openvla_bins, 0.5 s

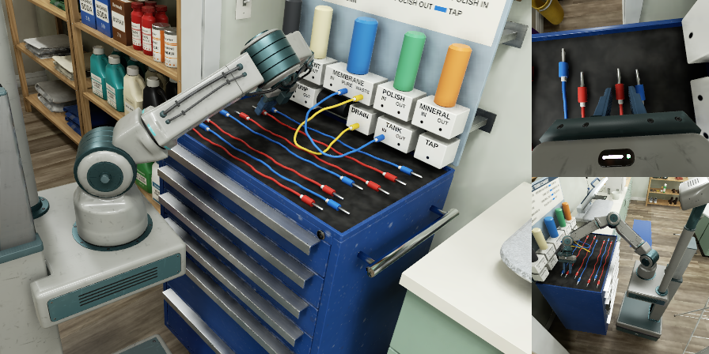R -7 -205 1455, -42 52 75, 73 -30 61, 29. Base. Camera 588, 8 -85 -51

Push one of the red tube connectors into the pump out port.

128 130 129 128 126 127 0 128 128 128
